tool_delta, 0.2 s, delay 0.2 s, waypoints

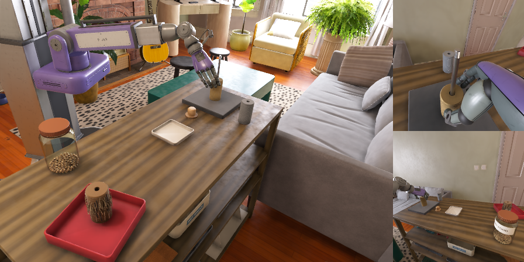R 113 459 1075, 49 87 10, 20 0 -98, 57, tips 16 9 122, 21 82 123, 4 82 123, -13 76 120, -28 77 107. Base. Camera 568, 4 56 83, 100 -7 0

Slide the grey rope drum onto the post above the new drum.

R498508469500501500508t499498500i500505500m500506500r500512500l500510498 B500500500
